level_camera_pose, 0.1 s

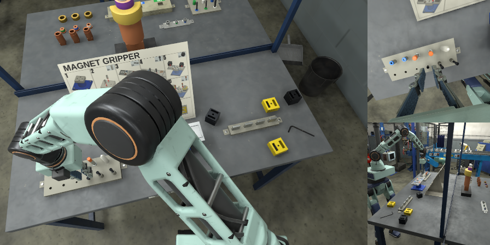R -330 744 193, 1 100 0, 97 -1 23, 24. Base. Camera 824, 0 89 46, 100 0 0
R418686298501600500597499523024 B500500500

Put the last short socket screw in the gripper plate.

R417691298500600500597500523024
